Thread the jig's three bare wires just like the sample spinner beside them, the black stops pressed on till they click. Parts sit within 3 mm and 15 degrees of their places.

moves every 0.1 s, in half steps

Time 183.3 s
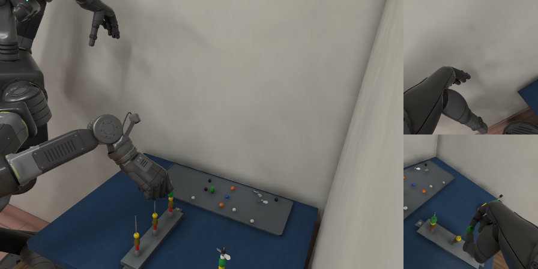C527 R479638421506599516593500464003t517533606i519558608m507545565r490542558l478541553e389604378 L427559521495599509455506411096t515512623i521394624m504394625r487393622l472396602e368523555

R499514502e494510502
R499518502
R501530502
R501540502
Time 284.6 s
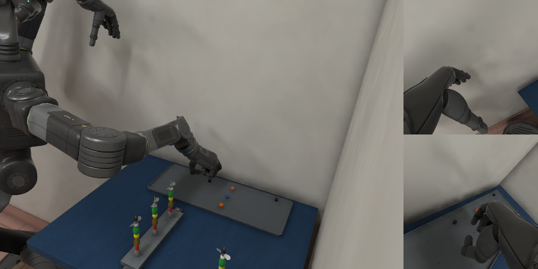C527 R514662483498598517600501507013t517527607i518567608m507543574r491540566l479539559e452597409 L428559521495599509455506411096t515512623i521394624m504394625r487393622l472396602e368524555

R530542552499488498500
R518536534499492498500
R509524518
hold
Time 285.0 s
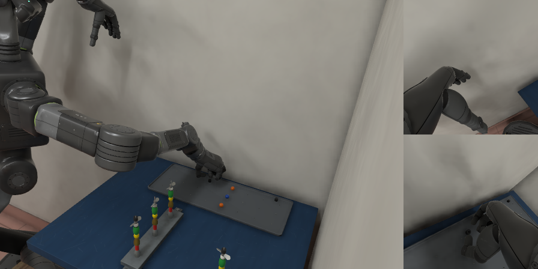C527 R519671493497599517599500515013t517527607i518567608m506543574r491540566l479539559e458599417 L428559522495599509455506411096t515512623i521394624m504394625r487393622l472396602e368524555

hold
hold
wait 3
R498498499
R496498499
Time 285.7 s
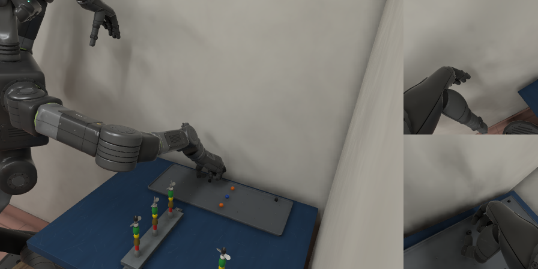C527 R520671493498599517599500514013t517527607i518567608m507543574r491540566l479539559e458599417 L428559521495599509455506411096t515512623i521394624m504394625r487393622l472396602e368524555

hold
hold
hold
R502502499t500502499i500498499
R503508497t500504499i500495498m500500498r500501498l500500499
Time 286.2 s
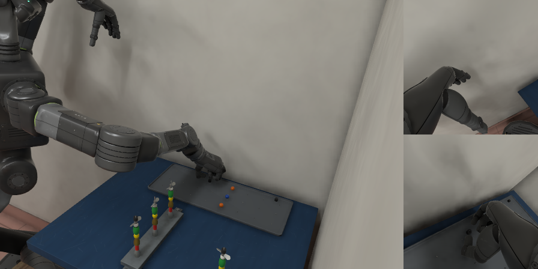C527 R520671493498599517599500514013t517527607i518567608m507543574r491540566l479539559e458599416 L428559521495599509455506411096t515512623i521394624m504394625r487393622l472396602e368524555

R503516497t500501499i500498499m499500500r499500500l501500500
R500518500t500503499i500497499m500500499r500500499l500500499
R499514502t500499501i500501501m500500501r500500501l500500501
Rm500500501
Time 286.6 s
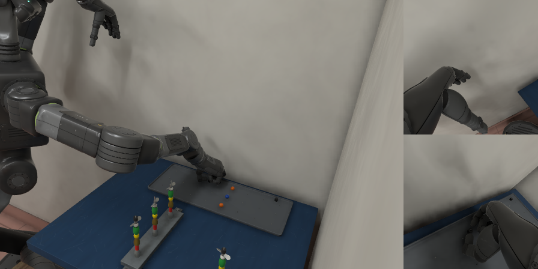C527 R520675493498599517599500515008t517530606i518564607m506543573r490540565l479539559e458600417 L428559521495599509455506411096t515512623i521394624m504394625r487393622l472396602e368524555

R498498501
hold
hold
Rt500505500i500495500
hold
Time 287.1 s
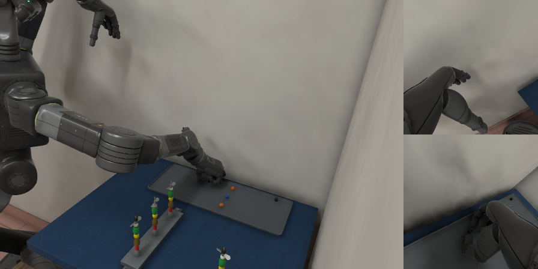C527 R520675493498599517599500514007t517531607i518563608m506543574r490540566l478539560e458600417 L428559521495599509455506411096t515512623i521394624m504394625r487393622l472396602e368524555

Ri500495500
Ri501495500
Rt500501500i501495500
Rt500502500i501495500
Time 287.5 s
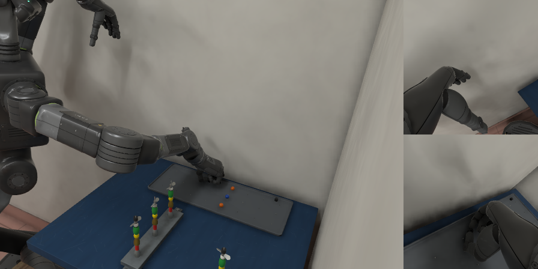C527 R520675493498599517599500514002t517534607i519558608m506543574r490540566l478539560e458600417 L428559521495599509455506411096t515512623i521394624m504394625r487393622l472396602e368524555

Rt500503500i500495500
Rt500500499i500499499
Rt500501498i500497497m500500498r500500498l501500498
Rm500500497r500500497
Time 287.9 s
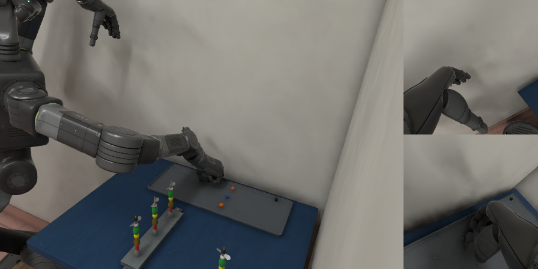C527 R520675493498599517599500514001t517534606i519556608m506543573r490540565l479539559e458600417 L428559521495599509455506411096t515512623i521394624m504394625r487393622l472396602e368524555

Rt501504498i501496498m500500497l501500497
Rm500500497r500500497
Rm500500497r500500497l500500498
Rt500503499m500500497l500500498
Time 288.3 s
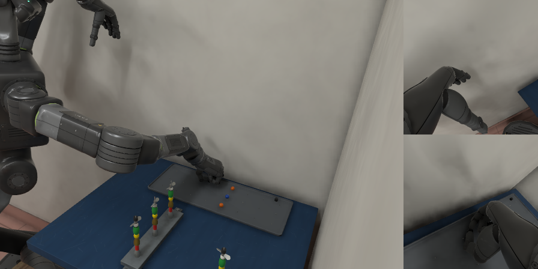C527 R520675493498599517599500514000t518535606i519556608m506543569r490540561l479539556e458600417 L428559521495599509455506411096t515512623i521394624m504394625r487393622l472396602e368524555

R498492501m500500497r500501498
R498484499
R493472492502502499500m500501498r499501499l500501499
R486460481502504501500
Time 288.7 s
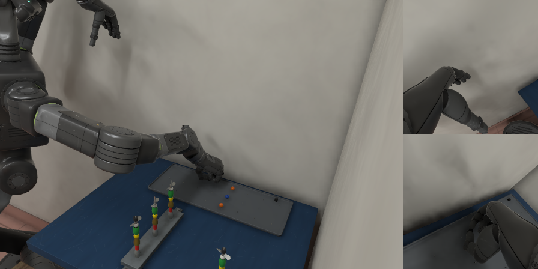C527 R520673492498598517599500514000t518535606i519556608m506544567r490541560l479540555e458600416 L428559521495599509455506411096t515512623i521394624m504394625r487393622l472396602e368524555

R476450461500508500500
R464440440500512500500
R453434424500516500500
R449432417501518502500
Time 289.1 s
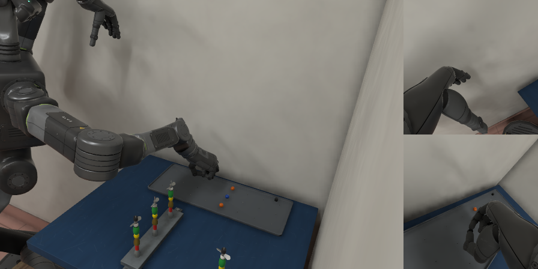C527 R513661479500598518600500505001t518534606i519556608m506544566r490541560l478540554e449597405 L428559521495599509455506411096t515512623i521394624m504394625r487393622l472396602e368524555

R447432418499518502500
R449430417498518501500
R449432417498518501500
R449434417501518502500
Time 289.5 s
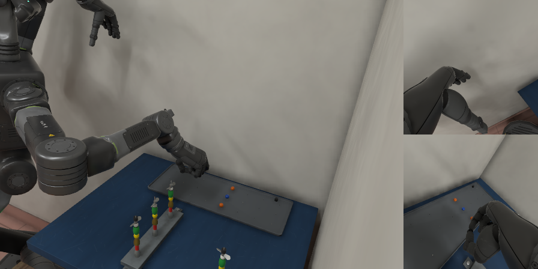C527 R503648463502598518600500493000t518534606i519556608m506544566r490541560l478540554e435597392 L428559521495599509455506411096t515512623i521394624m504394625r487393622l472396602e368524555

R449432417501518502500e419518451
R451432417500518500500e419524459
R448440415498518501500e416526462
R447452411499518502500e411526468
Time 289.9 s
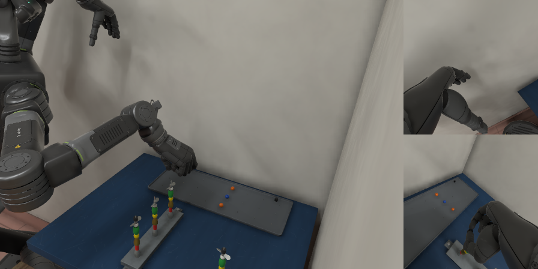C527 R493636446504598518598499480000t518535606i519556608m506544566r490541560l478540554e418600383 L428559521495599509455506411096t515512623i521394624m504394625r487393622l472396602e368524555

R444468408499520502500e409530473
R442486402501520502500
R444498408500520500500
R452510420498516501500
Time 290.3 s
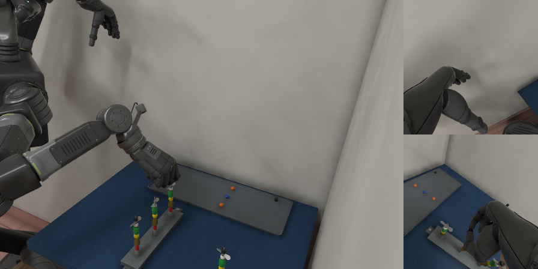C527 R483633429506598518595500469000t518535606i519556608m506544566r490541560l478540554e399606379 L427559521495599509455506411096t515512623i521394624m504394625r487393622l472396602e368524555

R465516446498512501500e434518496
R481524472
R494522493501502502500
hold
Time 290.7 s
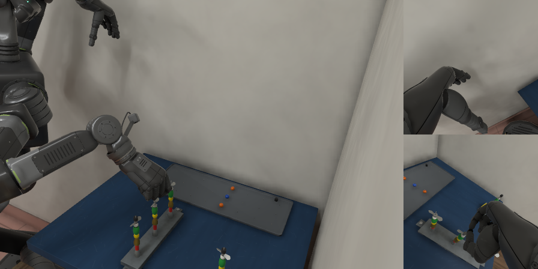C527 R478637422506598517593500464001t518534606i519556608m506544566r490541560l478540554e389608378 L427559521495599509455506411096t515512623i521394624m504394625r487393622l472396602e368524555

hold
R501498502
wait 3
R503500503
R504500505
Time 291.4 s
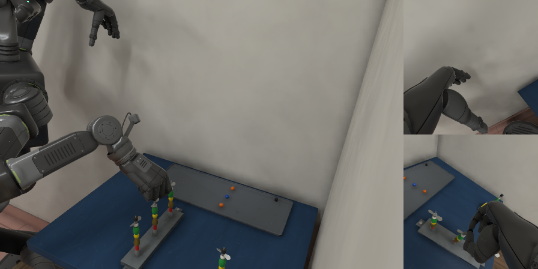C527 R478638422506598517593501464001t518534606i519556608m506544566r490541560l478540554e389608378 L427559521495599509455506411096t515512623i521394624m504394625r487393622l472396602e368524555

hold
hold
hold
R503500503
R503504503
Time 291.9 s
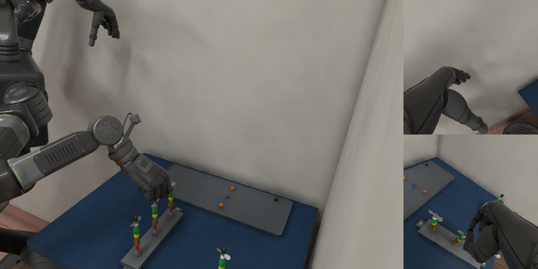C527 R479638422506598517593501464001t518534606i519556608m506544566r490541560l478540554e390608378 L427559521495599509455506411096t515512623i521394624m504394625r487393622l472396602e368524555

R503508503
R501510502
R501514502
R499518502
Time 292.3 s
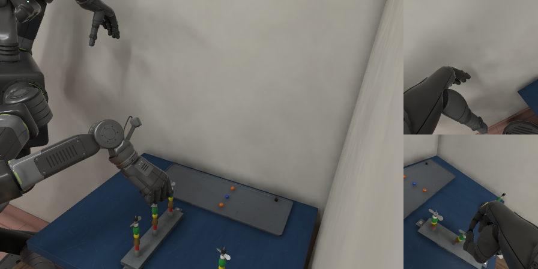C527 R479641422506598517593501464001t518534606i519556608m506544566r490541560l478540554e389608378 L427559521495599509455506411096t515512623i521394624m504394625r487393622l472396602e368524555

hold
R501504504
hold
hold
hold
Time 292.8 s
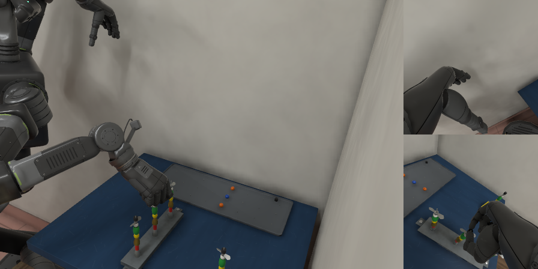C527 R479642422506598517593501464001t518534606i519556608m506544566r490541560l478540554e389608378 L427559521495599509455506411096t515512623i521394624m504394625r487393622l472396602e368524555

Rt500501500i500498499
Rt500501500i500499500
Rt500499500i500501500
Rt500498500i500502500
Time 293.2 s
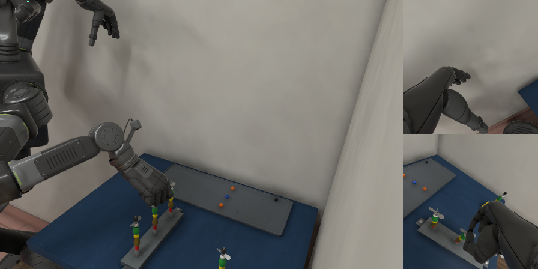C527 R479642422506598517593501464002t517534606i519556608m506544566r490541560l478540554e389608378 L427559521495599509455506411096t515512623i521394624m504394625r487393622l472396602e368524555

Rt500497501i500503500
Rt500497500i500503500
Ri499505500m500499503r500500502l500500502
Rt500500499m500499505r500499504
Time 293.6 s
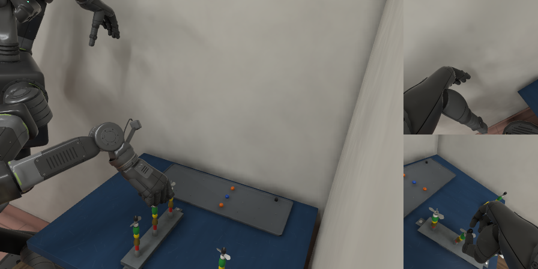C527 R479642422506598517593501464007t517531606i518561608m506544567r490541561l478540555e389608378 L427559521495599509455506411096t515512623i521394624m504394625r487393622l472396602e368524555

Rm500500506r500499505
Rm500500505l500500502
R499496502m500500502
R496494501m500500502r500500502l500500502
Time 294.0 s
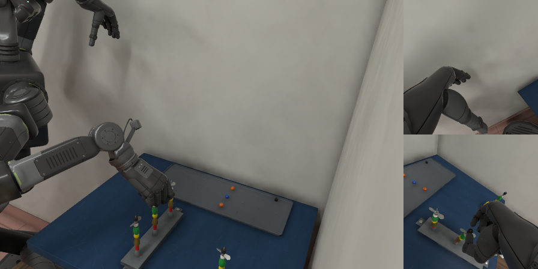C527 R479642422506598517593501464007t518531606i518563608m506543573r490540565l478540557e389608378 L427559521495599509455506411096t515512623i521394624m504394625r487393622l472396602e368524555

R496492501499502498500
hold
Rm500500501l501499501
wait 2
Rt500505500i501494499
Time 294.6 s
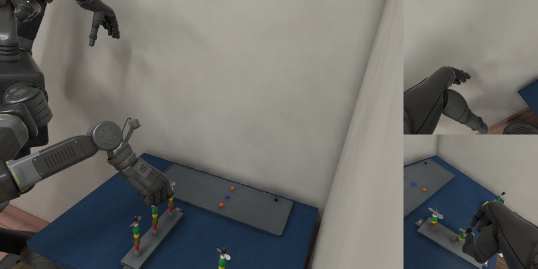C527 R479641422507598517593500463007t518531606i518563608m506543574r490540566l479539559e388608378 L427559521495599509455506411096t515512623i521394624m504394625r487393622l472396602e368524555

hold
hold
Ri500495500
Ri500496500
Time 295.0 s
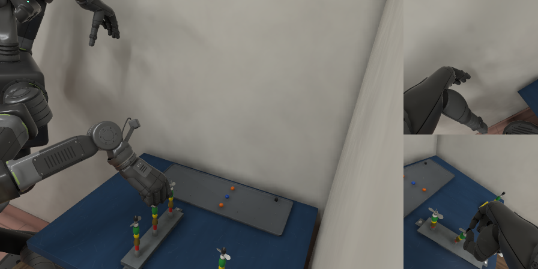C527 R479641422507598517593500463000t517536606i519556608m506543574r490540566l479539559e388608378 L427559521495599509455506411096t515512623i521394624m504394625r487393622l472396602e368524555

Rt500498500i500499500
Rt501503498i501496497m500500498r500501498l500500499
Rt501507495i502492494m500500497r500500497l501500497
Rt501509495i502491494m500500497
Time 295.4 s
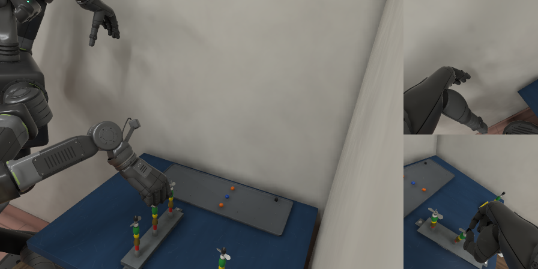C527 R479641422507598517593500463000t518535606i519556608m506543573r490540565l479539558e388608378 L427559521495599509455506411096t515512623i521394624m504394625r487393622l472396602e368524555

Rt501510495i502489494m500500497r500500497
R501500504m500500497r500500497l501500498
R501504504m500500497l500500498
R501508504m500500497r500500497l500500498e498508499
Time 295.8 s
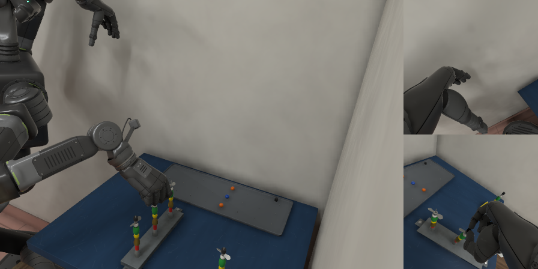C527 R479641422507598517593500463000t518536606i520556608m506544569r490540562l479539555e388608378 L427559521495599509455506411096t515512623i521394624m504394625r487393622l472396602e368524555

R499516504m500500497l500500498e498508501
R499520504
Rm500500497r500501497l500501498
hold
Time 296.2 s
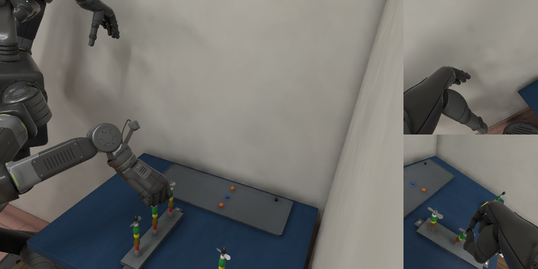C527 R479642422508598517593499463000t517535605i520556607m506544566r490540559l479540553e388609378 L427559521495599509455506411096t515512623i521394624m504394625r487393622l472396602e368524555

R499514504
Rm500501498r500501499l500501499
hold
hold
R499506504t501505498i500494498
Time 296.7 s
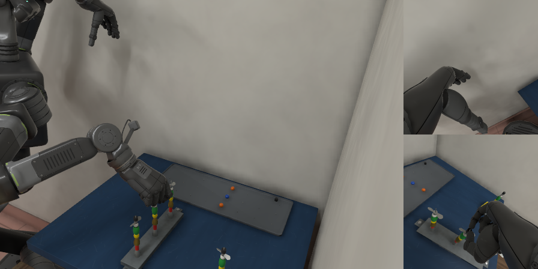C527 R479642422508598517593499463000t517535605i520556607m506545563r490541557l478541551e388609378 L427559521495599509455506411096t515512623i521394624m504394625r487393622l472396602e368524555

R499500504t500500501i500499500m500499501
R499504504t500499500i500501500r500499500
R499508504t500498500i500502500
R499508504t500497500i500503500
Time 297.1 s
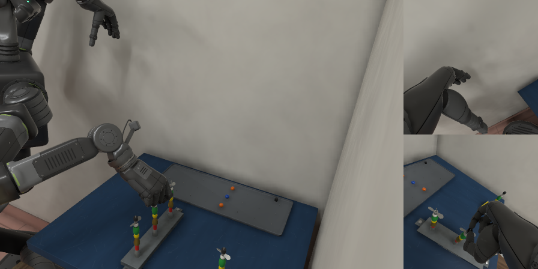C527 R479643422507598517593500463001t517534605i519557607m506544564r490541557l478541551e388608378 L427559521495599509455506411096t515512623i521394624m504394625r487393622l472396602e368524555

Rt500496500i500503500
Rt500497500i500504500
Rt500499500i499504500m500500503r500500502l500499502
Rt500500501m500500506r500500504l501498503
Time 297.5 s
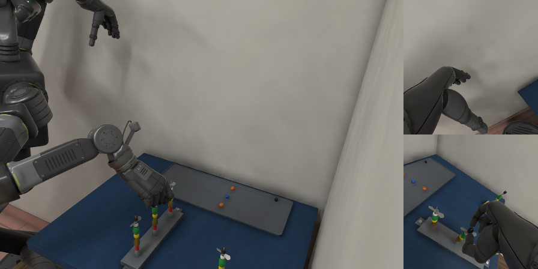C527 R479643422507598517593500463007t517531605i519562607m506543565r490540558l478541552e388608378 L427559521495599509455506411096t515512623i521394624m504394625r487393622l472396602e368524555

Rm500500506r500499504l501498505
Rt500502501i499498501m500500508r500500507l501499507
Rt500505501i500496501
Rt500505500i500495500l500500503
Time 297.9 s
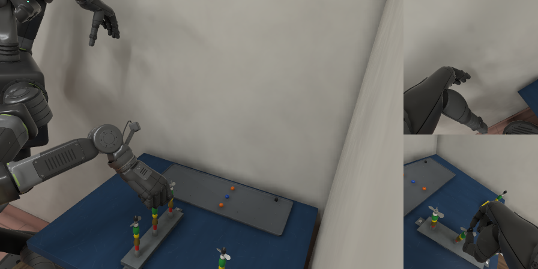C527 R479643422507598517593500463003t517534607i518560608m506543574r490540565l479539559e388608378 L427559521495599509455506411096t515512623i521394624m504394625r487393622l472396602e368524555

Ri501495500
Rt500498500i500495500
Ri500499500
Rt501501498i501498498m500500499r500500499l500500499
Ri501497497m500500497r500500497l500500497
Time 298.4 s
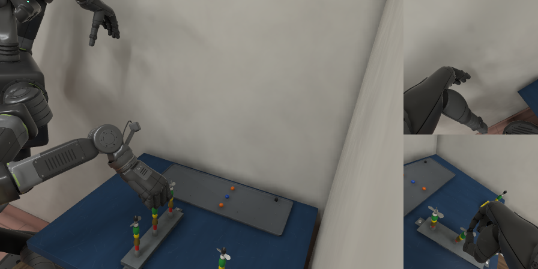C527 R479643422507598517593500463002t517533606i519557608m506543574r490540566l479539559e388608378 L427559521495599509455506411096t515512623i521394624m504394625r487393622l472396602e368524555

Rt501504498i501496498l501500497
Rt500503499m500500497r500500497
Rm500500497r500500497l501501498
Rm500500497l500500498
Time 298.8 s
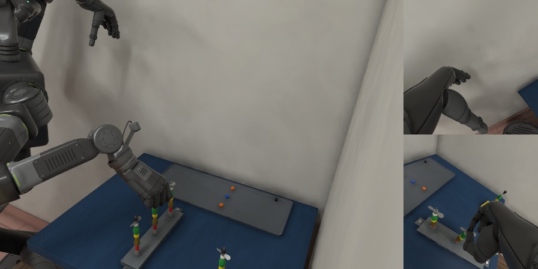C527 R479643422507598517593500463000t518534606i519556608m507543570r490540562l479539556e388608378 L427559521495599509455506411096t515512623i521394624m504394625r487393622l472396602e368524555

Rm500500497r500500497l500500498
R501494504m500500497r499501498l500501498
R501490504
hold
